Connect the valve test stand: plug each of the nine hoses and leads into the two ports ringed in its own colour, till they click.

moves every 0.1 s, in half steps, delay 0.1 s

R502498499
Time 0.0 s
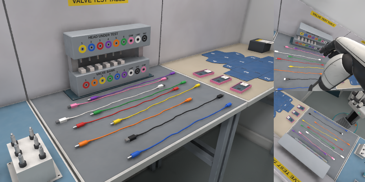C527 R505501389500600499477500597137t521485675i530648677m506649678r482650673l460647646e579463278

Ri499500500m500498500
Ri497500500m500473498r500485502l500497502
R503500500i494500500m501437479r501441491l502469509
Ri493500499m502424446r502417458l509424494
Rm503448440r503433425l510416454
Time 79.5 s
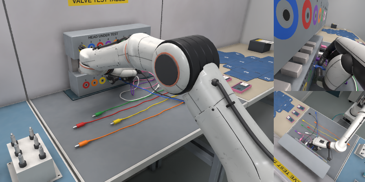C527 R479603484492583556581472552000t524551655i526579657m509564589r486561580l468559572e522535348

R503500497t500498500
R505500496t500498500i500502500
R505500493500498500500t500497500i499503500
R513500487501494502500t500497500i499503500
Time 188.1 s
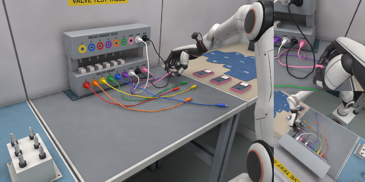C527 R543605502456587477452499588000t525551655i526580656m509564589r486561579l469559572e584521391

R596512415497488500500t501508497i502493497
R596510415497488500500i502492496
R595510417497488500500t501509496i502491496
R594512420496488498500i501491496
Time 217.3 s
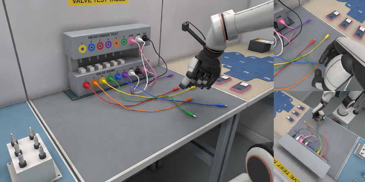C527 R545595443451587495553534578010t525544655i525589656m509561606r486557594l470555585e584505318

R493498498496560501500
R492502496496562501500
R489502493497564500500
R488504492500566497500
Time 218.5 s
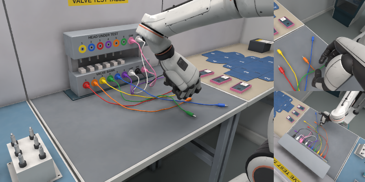C527 R540596440501588548585524453010t525545655i525589656m509561606r486557594l470555585e573504346

R480520482490566482500
R482522481489566483500
R486526480486566486500
R490528482485562489500
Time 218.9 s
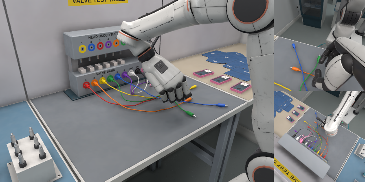C527 R537599436535588533553511416010t525545655i525589656m509561606r486557594l470555585e557511365

R496528485488552492500
R502526490492538496500
R505516493496522501500
R503508497498508501500
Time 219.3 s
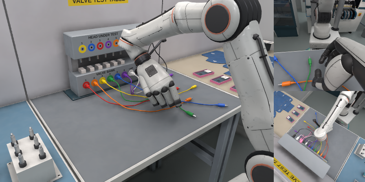C527 R536605432550586510518501402010t525545655i525589656m509561606r486557594l470555585e551518378

hold
R502500499
hold
hold
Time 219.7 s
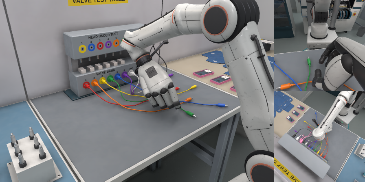C527 R536606431550586507514500401010t525545655i525589656m509561606r486557594l470555585e551519379

R513494487500502500500t500497500i500503500
R524488475500504500500t499492500i499508500
R528492471500504500500t499489501i499510500
R528504474500504500500t499492500i499507500
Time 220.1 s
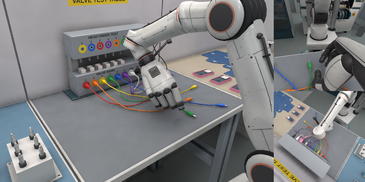C527 R539605428550586507513500401018t524539655i524594656m509562606r486557594l470555585e553517377

R519506485498504501500
R509502495
hold
R502500499
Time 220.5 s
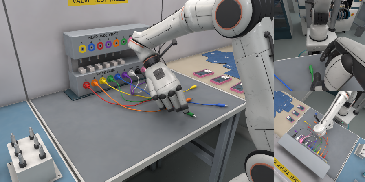C527 R543606425549587505511500401026t523534655i524599656m509562606r486557594l470555585e556515374

hold
hold
R514506499
R528516500
R537524501
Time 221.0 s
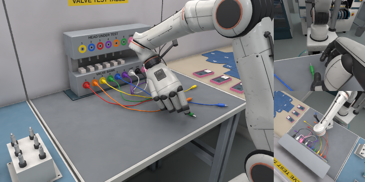C527 R544607425550587505511500401026t523533655i524599656m509562606r486557594l470555585e556515374

R536530499500502500500
R523532499
R510528500t501506500i500497500
R503518500t501508500i501495500
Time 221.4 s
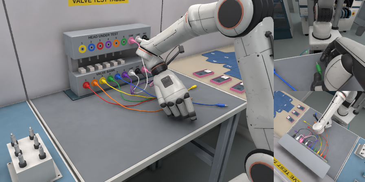C527 R550614426550586504510499400026t523534655i524599656m509562606r486557594l470555585e558515376

R502512499501500502500i501495500
Rt500503500i500495500
R502506499
Ri500496501
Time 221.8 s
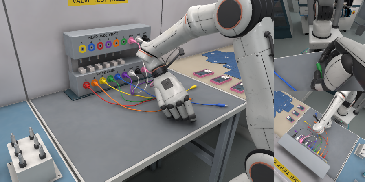C527 R550616425550587505510500400017t525540655i524594656m509562606r486557594l470555585e558515376

Rt499502500i500496501
Rt499503500i500496501
Rt499504500i500495501
hold
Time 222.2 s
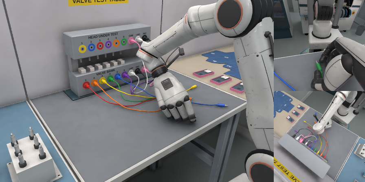C527 R550616425550587505510500400015t525541655i525592656m509562606r486557594l470555585e558515376

Rt499504500i500495500
Ri500495500
Rt499503500i501495500
Rt499503500i501496501
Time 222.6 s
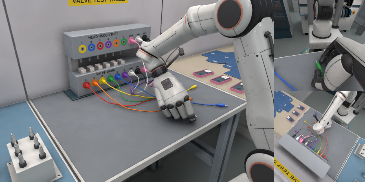C527 R550616425549587505510500400009t526544655i525587656m509562606r486557594l470555585e558515376

Rt499500500i500501500
Rt499505498i500496498m500500498r500500498l500500499
Rt500510496i501490496m500499495r500500496l500500496
Rt500514495i502487494r500500496l501501496
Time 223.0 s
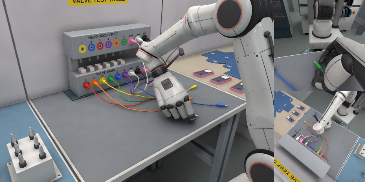C527 R550616426549587505510500400005t526546653i526584655m509562605r486557593l470555584e558515376

R503496497t500509497i502491496m500500495r500500496l501501496
R502488499t500508498i501493497m500500495r500500496l501501496
R502482499t501505499i501494499r500501496
R502478499t501501500i500498500m500500496r500501496l500501497
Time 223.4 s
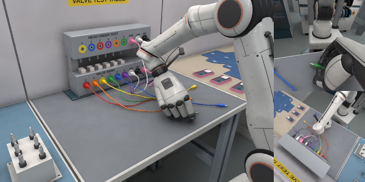C527 R550615426549587505510500400000t525551653i526580655m509561597r486557587l470557578e558515376

R502474499t501500500m500500496r500501496l500501497
R502474499i500499499m500500496r500501496l500501497
R502480499t500504499i500497499m500501496l500501497
R502488499r499502498
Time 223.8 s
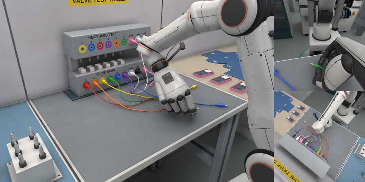C527 R550610425549587505510500400000t525550653i526580655m510561592r486558582l470558574e559514374

Rm500502498l500501499
Ri501496499r499502499
R502498499
hold
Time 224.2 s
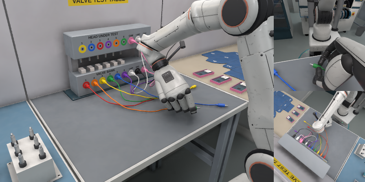C527 R550609425549587505510500400000t525551654i526579656m510563590r486560580l469559573e559513374

hold
hold
R502492499
R502486499500498500500
R500474500500486500500
